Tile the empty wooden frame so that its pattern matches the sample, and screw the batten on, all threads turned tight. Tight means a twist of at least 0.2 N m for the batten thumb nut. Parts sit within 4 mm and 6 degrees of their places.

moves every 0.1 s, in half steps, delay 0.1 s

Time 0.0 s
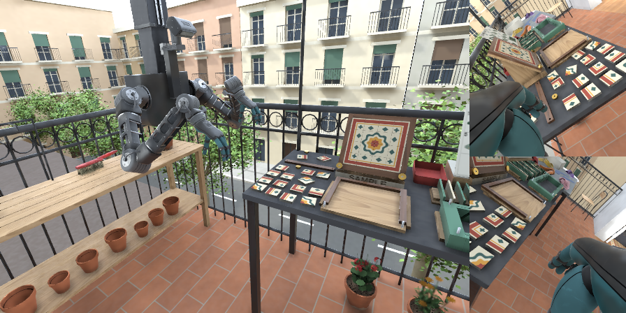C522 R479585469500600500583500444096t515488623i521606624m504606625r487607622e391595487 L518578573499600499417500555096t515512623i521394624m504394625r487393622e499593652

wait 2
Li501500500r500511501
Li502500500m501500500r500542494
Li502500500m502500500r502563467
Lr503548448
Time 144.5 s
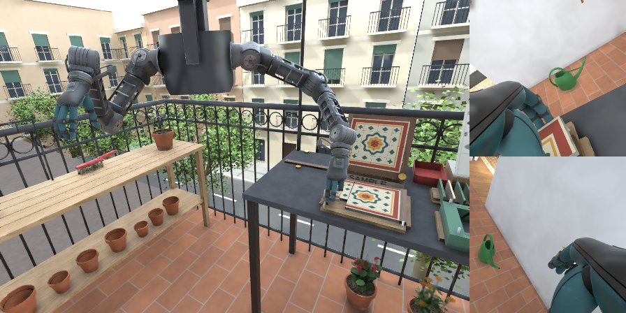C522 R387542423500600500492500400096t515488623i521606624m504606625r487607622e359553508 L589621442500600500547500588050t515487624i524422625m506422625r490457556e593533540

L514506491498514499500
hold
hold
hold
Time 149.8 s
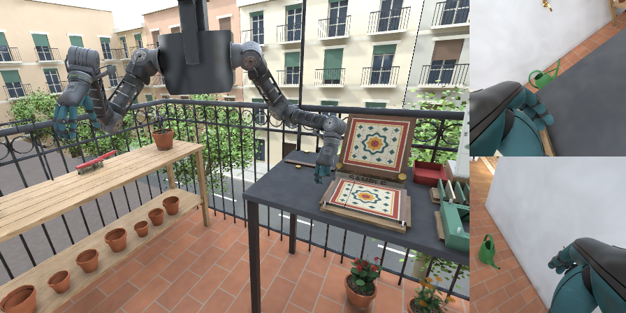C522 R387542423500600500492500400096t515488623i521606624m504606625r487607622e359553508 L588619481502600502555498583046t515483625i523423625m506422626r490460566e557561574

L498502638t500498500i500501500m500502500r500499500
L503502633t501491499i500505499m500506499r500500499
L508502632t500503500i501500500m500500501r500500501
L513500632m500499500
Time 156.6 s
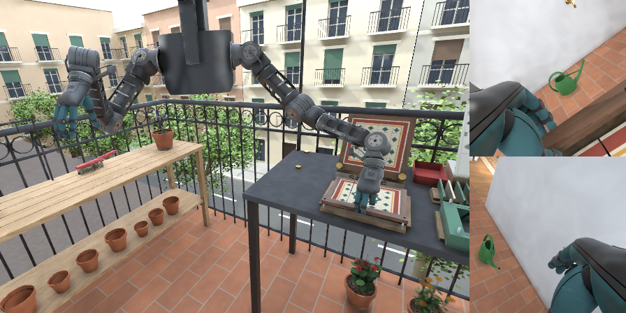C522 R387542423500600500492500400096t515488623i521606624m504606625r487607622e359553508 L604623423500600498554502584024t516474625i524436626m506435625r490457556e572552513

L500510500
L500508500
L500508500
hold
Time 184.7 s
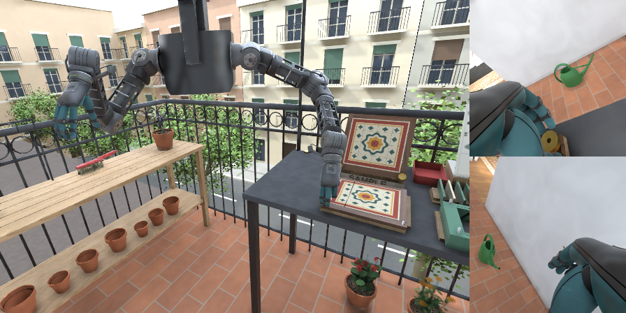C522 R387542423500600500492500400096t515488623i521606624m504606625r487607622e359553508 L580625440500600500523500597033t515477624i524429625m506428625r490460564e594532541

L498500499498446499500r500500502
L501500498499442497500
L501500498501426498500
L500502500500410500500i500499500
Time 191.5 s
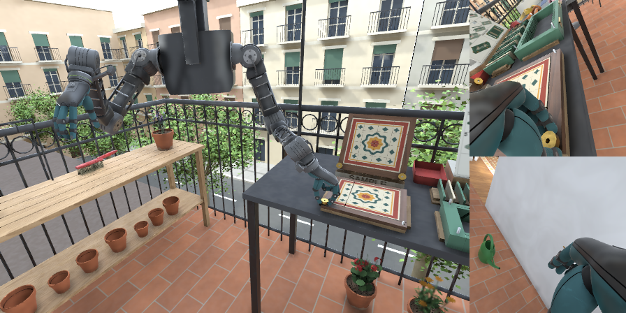C522 R387542423500600500492500400096t515488623i521606624m504606625r487607622e359553508 L580625440501600500408500540018t517471624i524438626m506437625r490459565e553570541

L495500504501626503500r500500497
L497500505501620503500i499507498r500500497e630406545
L498500504499610502500t498488496r500500497
L498500504499596502500r500500497
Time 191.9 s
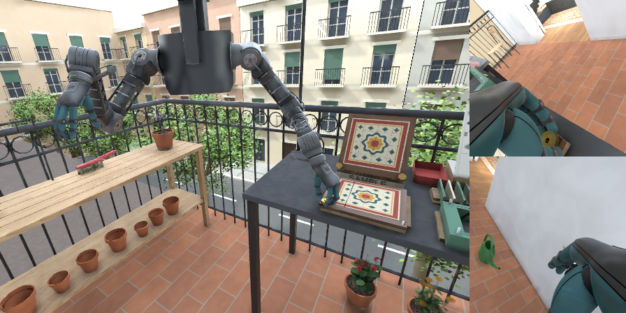C522 R387542423500600500492500400096t515488623i521606624m504606625r487607622e359553508 L579625440501600501468500595017t516470624i524439625m506436625r490459561e578553551

L498500504500576504500
L499500502501558503500i499506498r500499497
L499500502501552503500
L501500503501550503500t500489497i499505498
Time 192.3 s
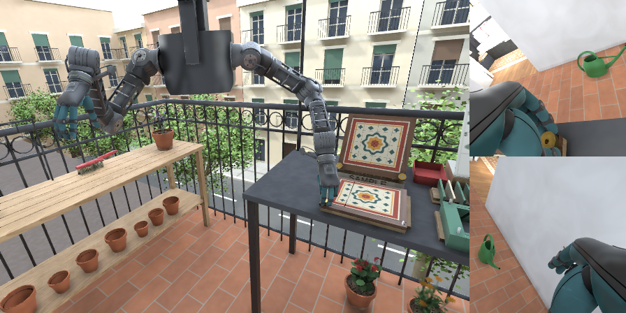C522 R387542423500600500492500400096t515488623i521606624m504606625r487607622e359553508 L579625440500600500515500599017t514470624i524440625m506436625r490458557e593534543

L504500502501550503500t501492498i500503499m500506498r500499499
L504500502500550500500t500490498m500507498
L502500501500552500500t499489497i499505499m500507497r499499499
L502500501500554500500t499488496i499506498m500508496e474550497
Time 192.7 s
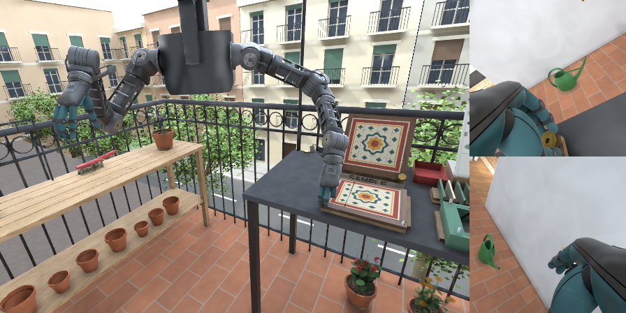C522 R387542423500600500492500400096t515488623i521606624m504606625r487607622e359553508 L580625440500600500548500588018t516470624i524439625m506436625r490457556e594531537

L502500501499554502500m500508497
L502500501500570500500
L500500500500598500500t498490498i499504499m500507498
L498498499500556500500t499496499i499502500m500504499
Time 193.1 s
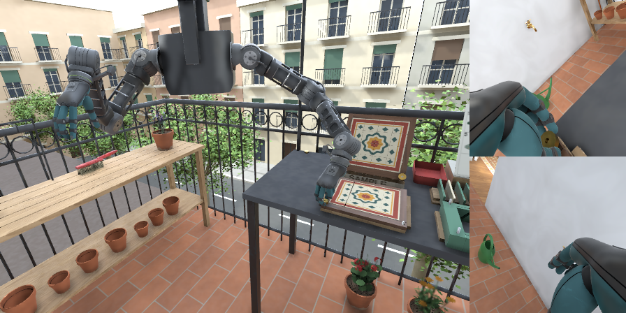C522 R387542423500600500492500400096t515488623i521606624m504606625r487607622e359553508 L580625440500600499589500546018t516471624i524439625m506437625r489457556e588541530

L500498500500468500500t501500500i500499500m500500499
L502500501503418499500t500501500i500497500m500497500
L502500501500420500500t500503500i500495500m500495500
L501500498500434500500t500506500i500491500m500495500r500501503
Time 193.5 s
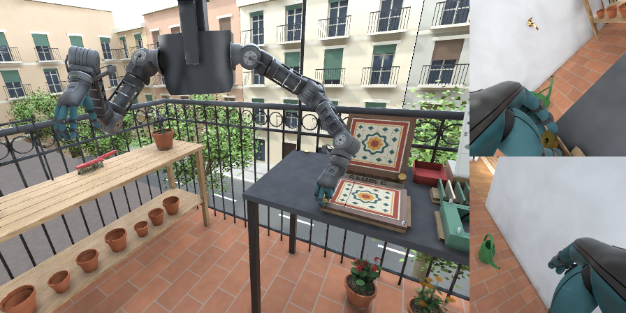C522 R387542423500600500492500400096t515488623i521606624m504606625r487607622e359553508 L580625440500600501563499578024t516473624i524436625m506433625r489457556e591537537

L500500500500440500500m500495500r500501505
L496500500500442500500m500497500r501501505e513476518
L495500497498444499500t500501500r501501505e494510528
L496500498498444499500r500501505e475542541
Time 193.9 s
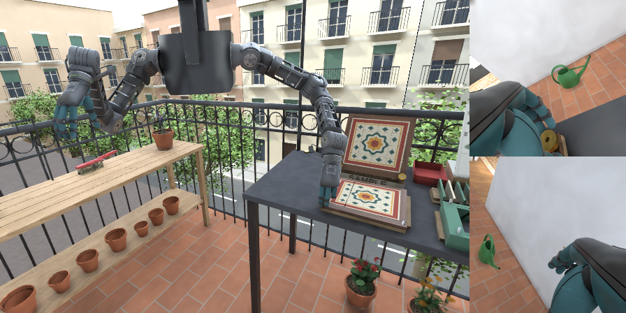C522 R387542423500600500492500400096t515488623i521606624m504606625r487607622e359553508 L580625440500600500521500598034t516478624i524429625m506428625r490459563e593534542

L497500501500442500500r500501504
L500500500500440500500
L501500498498428499500
L501500498499414497500
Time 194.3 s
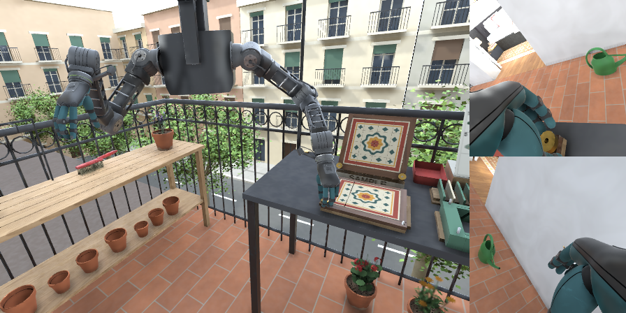C522 R387542423500600500492500400096t515488623i521606624m504606625r487607622e359553508 L579625440499600500482500598034t515478624i524429625m506428625r490460566e582549550

L501500498499402497500
L500500496499388497500
L500500496500378500500
L497500496500374500500e381560413
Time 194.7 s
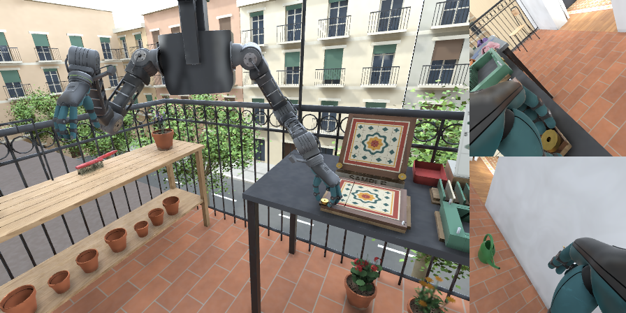C522 R387542423500600500492500400096t515488623i521606624m504606625r487607622e359553508 L580625440499600499419499558034t515478624i524429625m506428625r490460566e556569546

L499500497501376498500
L504500497502376496500
L501500498503394499500t500491500i499509500m500510500e447498392
L497500496503440499500t500489500i499511500m500512500
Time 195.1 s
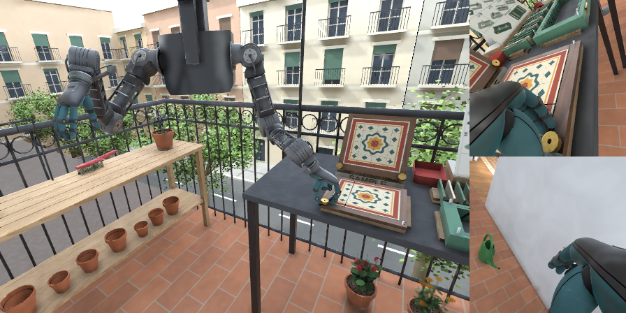C522 R387542423500600500492500400096t515488623i521606624m504606625r487607622e359553508 L580626440499600499402499478030t516476624i524431625m506431626r490460566e538574525

L502500501503480499500t499489500i500512500m500512500
Lt500501500i500505500m500500499
Lt500494498i500500499m500503498
Lt501488496i499502498m499505497r500500498
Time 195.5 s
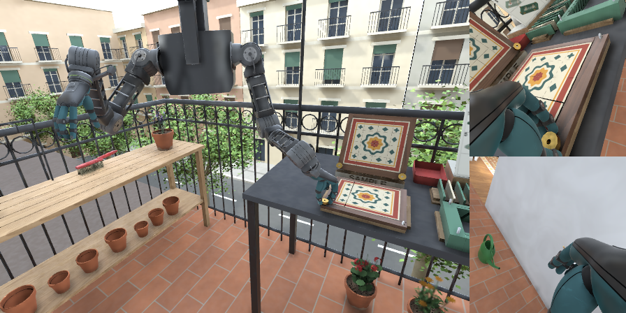C522 R387542423500600500492500400096t515488623i521606624m504606625r487607622e359553508 L580625440500600500405500470021t515473625i524438626m507437626r490460566e538573522

Lt501483495i499505498m499508497r500500497
L500500500t501485496i499506498r500500497
L500500500500518500500i498507498r500500497
L498500499500562500500r500500497
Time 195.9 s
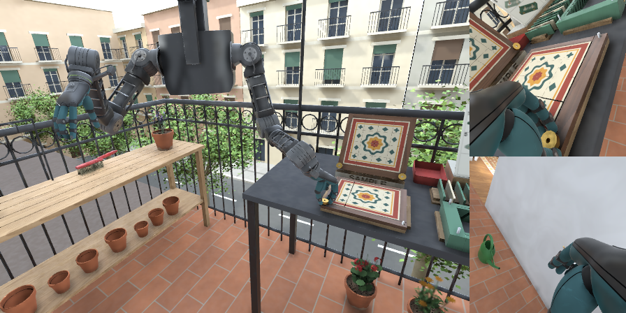C522 R387542423500600500492500400096t515488623i521606624m504606625r487607622e359553508 L580626440500600500403500474019t516471624i524438625m506437625r490460562e539573523

L497500501500604500500r500500497e566496601
L496500503500622500500
L496500503500626500500t500486496r500499497e605460604
L496500503499626502500
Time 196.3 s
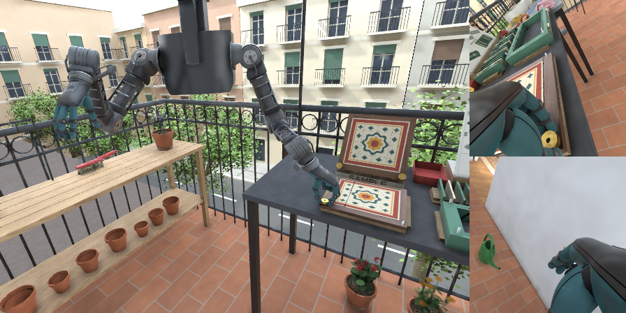C522 R387542423500600500492500400096t515488623i521606624m504606625r487607622e359553508 L580626440500600501413500550019t517471624i523437625m506438625r490459559e555570544

L496500503499622502500e630416559
L496500503499612502500t498486496r500499499
L496500503501604503500
L497500501501586503500
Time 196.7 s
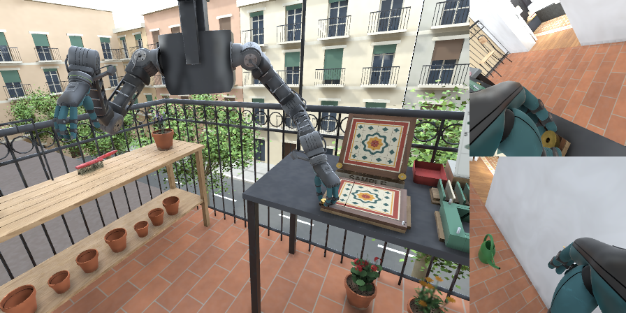C522 R387542423500600500492500400096t515488623i521606624m504606625r487607622e359553508 L579625440501600500477500597019t515471624i523437625m506436626r490458557e580551551

L497500501501566503500i499508498r500499499
L497500501500554504500
L499500502501552503500
L502500501502552501500t503486496e525452457
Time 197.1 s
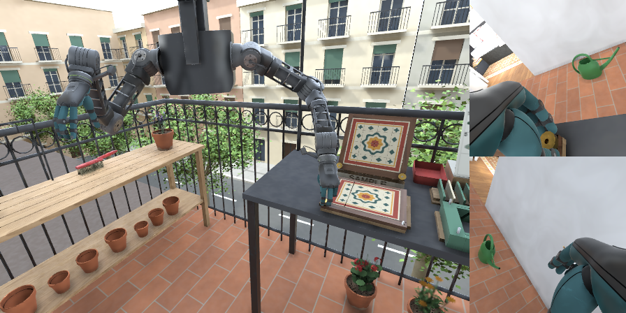C522 R387542423500600500492500400096t515488623i521606624m504606625r487607622e359553508 L580625440500600500520500598019t513471624i523438625m506436626r490457556e593532541

L502500501502552501500
L502500501499554502500
L502500501499556502500
L502500501499556502500
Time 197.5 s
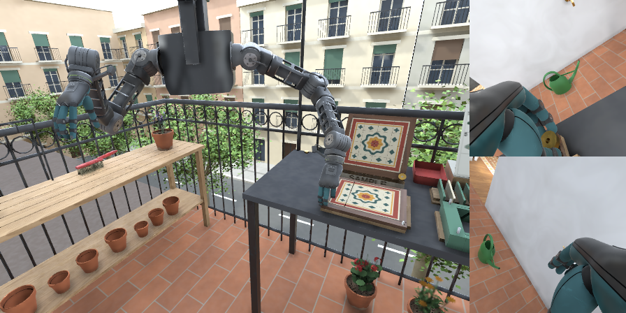C522 R387542423500600500492500400096t515488623i521606624m504606625r487607622e359553508 L580625440500600500555500584019t515471624i523437626m506437625r490457556e593534537

L500500500500570500500
L500500500500592500500
L498500499500568500500t500492498i500504499m500504499
L500500500500484500500t500499500i500501500m500501500
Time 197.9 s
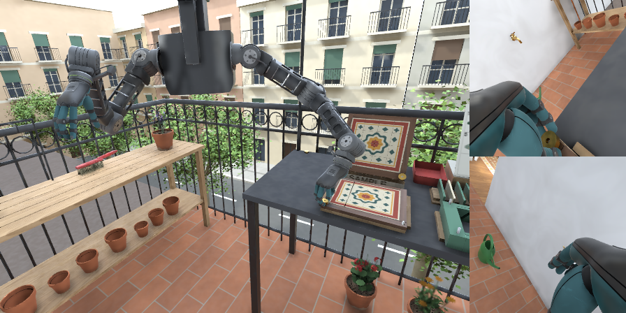C522 R387542423500600500492500400096t515488623i521606624m504606625r487607622e359553508 L580625440499600500589501546019t516472624i524437626m506438625r490457556e587541528

L499500502501424498500t499501500i500498500m500497500
L498500504501418498500t499503500i499496500m500495500e531460553
L498500499500434500500t500507500i500491500m500492500r500501502
L501498498498444499500t500505500i500493500m500493500r500501505
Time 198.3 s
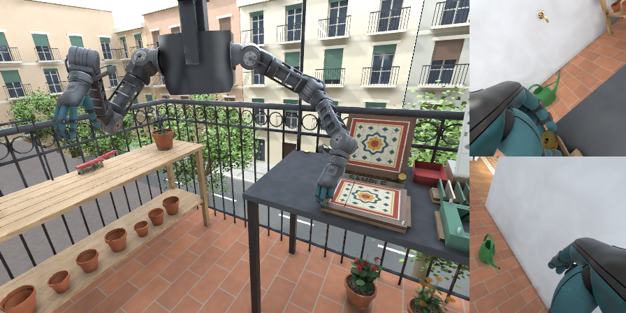C522 R387542423500600500492500400096t515488623i521606624m504606625r487607622e359553508 L580625440500600501552500586032t515477624i523430626m506430626r490458557e592534537

L500500500500446500500t500502500m500496500r500501505e517466511
L496500500500448500500m501500500r500501506e507488517
L495500497500448500500r500501505e490520531
L496500500498448499500r500501504
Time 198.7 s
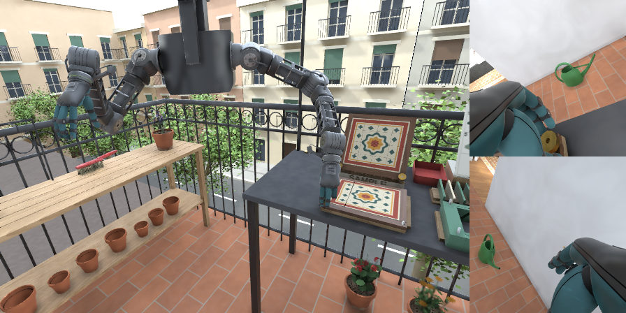C522 R387542423500600500492500400096t515488623i521606624m504606625r487607622e359553508 L579625440500600501522499597035t515478624i523428626m506428626r490459564e594532541

L500500500498448499500
L501500498498444499500
L501500498500428500500
L501500498500410500500
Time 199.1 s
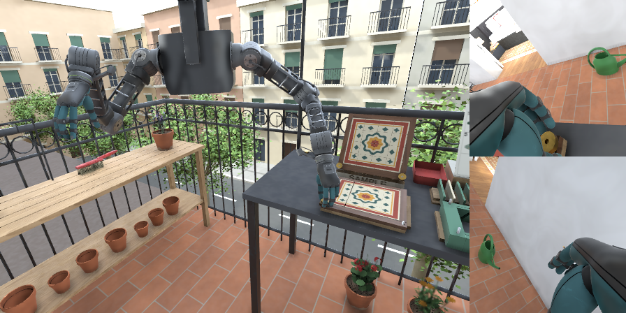C522 R387542423500600500492500400096t515488623i521606624m504606625r487607622e359553508 L579625440499600500481500598034t515478624i523428626m507429626r490460566e583547550

L501500498499396497500
L502500496499384497500
L502500496501378498500
L499500497501376498500e384560412
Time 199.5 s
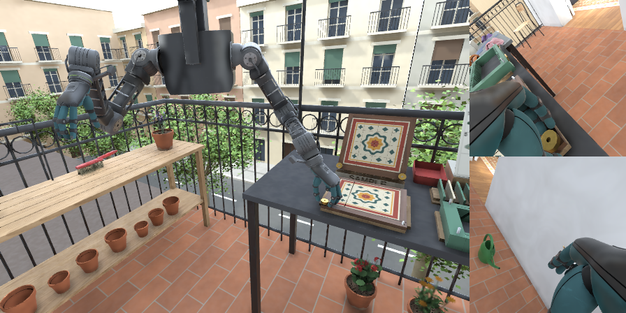C522 R387542423500600500492500400096t515488623i521606624m504606625r487607622e359553508 L580626440499600500416499555034t515478624i523428626m507429626r490460566e557568546

L499500497501374498500
L502500496501374498500
L499500497503402499500e443500399
L496500498503450499500
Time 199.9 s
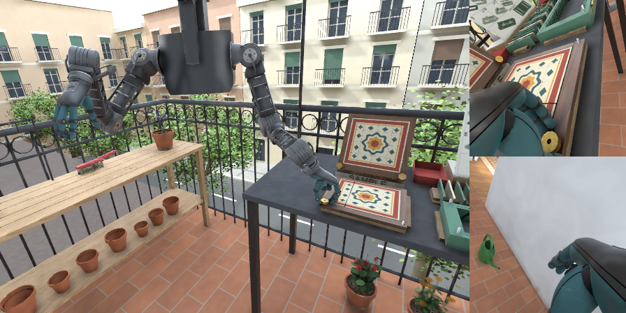C522 R387542422500600500492500400096t515488623i521606624m504606625r487607622e359553508 L580626440499600499404499471034t515478624i523428626m507429626r490460566e539573525

L502500501
hold
hold
hold
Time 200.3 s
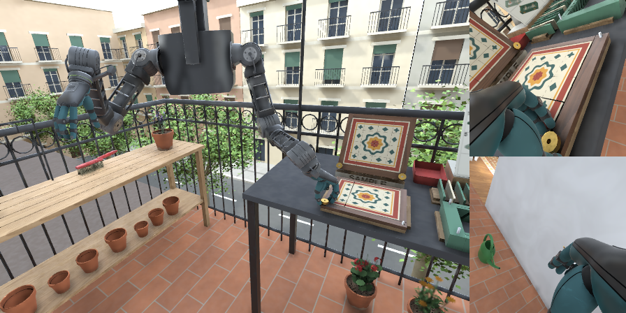C522 R387542423500600500492500400096t515488623i521606624m504606625r487607622e359553508 L580626440500600500405500470034t515478624i523428626m507429626r490460566e539573522

Lt500494500i500507500m500507500
Lt500488500i500513500m500513500
Lt500488500i500513500m500512500
Lt500501499i500507499m500502499
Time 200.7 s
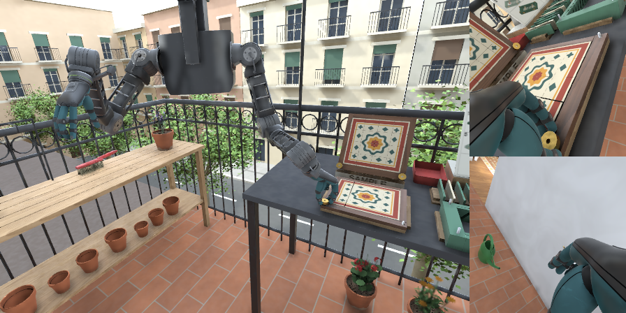C522 R387542423500600500492500400096t515488623i521606624m504606625r487607622e359553508 L580625440500600500405500470020t515473626i524439626m507437627r490460566e539573522

Lt500495498i500501499m499504498
Lt501488496i499502498m499506496r500500498
L498500499t501484496i499504498m499508497r500500497
Lt501486496i499505498m500508497r500500497
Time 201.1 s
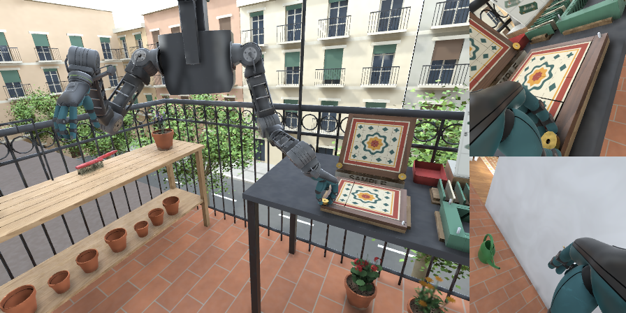C522 R387542423500600500492500400096t515488623i521606624m504606625r487607622e359553508 L580626440500600500405500470019t515471624i524439625m506437626r490459564e539573522

L498498499500508500500r500500497
L498498499500548500500i499506499r500500497
L496500498500594500500i499506498m500509496r500500497
L497500501500620500500t501487497r500499497e582486613
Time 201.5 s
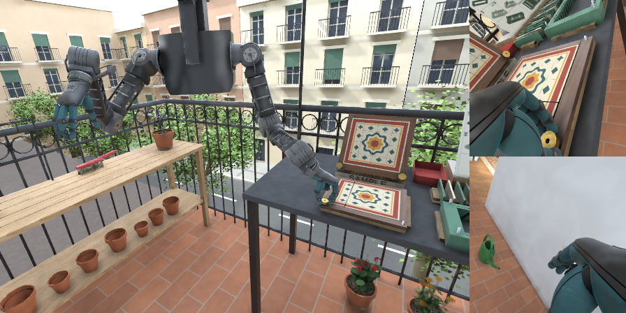C522 R387542423500600500492500400096t515488623i521606624m504606625r487607622e359553508 L580626440500600500400500502018t516471624i524439625m506437626r490459560e544573531

L496498503500624500500t500486496i499506498r500499497
L496498503499626502500e614444591
L496498503499624502500r500499498
L496498503499616502500
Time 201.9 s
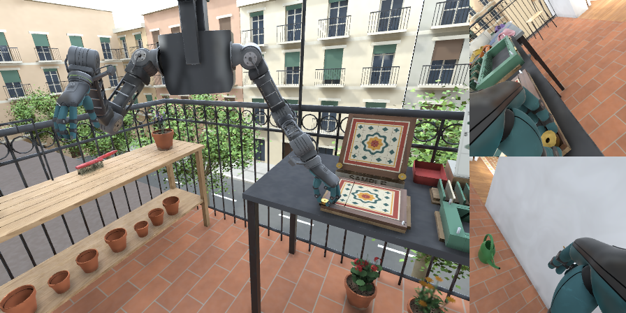C522 R387542423500600500492500400096t515488623i521606624m504606625r487607622e359553508 L580626440501600501438500579018t517470624i524438625m507436626r490458557e566563550

L496500503501606503500e627388505
L497498501501590503500
L499498502500570504500
L499498502500556504500
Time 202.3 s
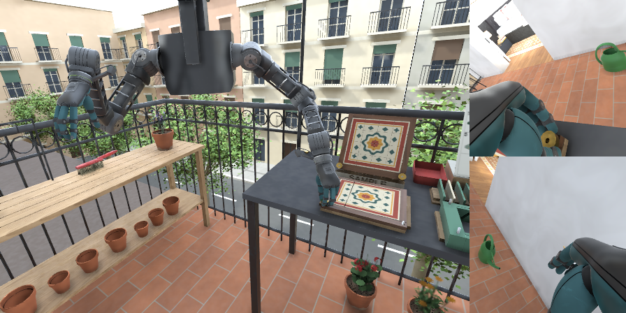C522 R387542423500600500492500400096t515488623i521606624m504606625r487607622e359553508 L580625440500600500503500600018t516470624i524439625m507436626r490458556e588542547

L499498502501552503500t499489497r500499500
L501498503502550501500t499490498i499505499
L504498502500550500500t500488497
L502500501499552502500t500490498
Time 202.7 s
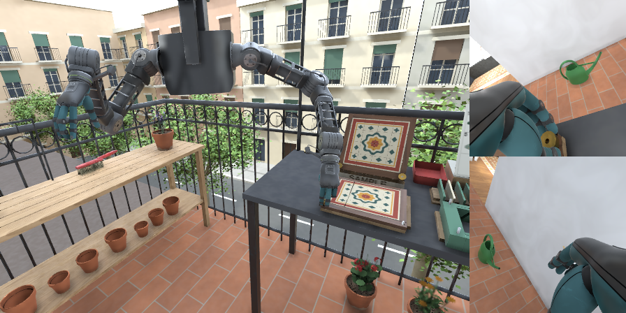C522 R387542423500600500492500400096t515488623i521606624m504606625r487607622e359553508 L580625440501600500534500594018t515470624i524439626m507436626r490457556e595529538

L502498501501554503500t500488497i499506498
L502498501502556501500t499487496m499510496e473552492
L502498501500560500500
L500500500500582500500
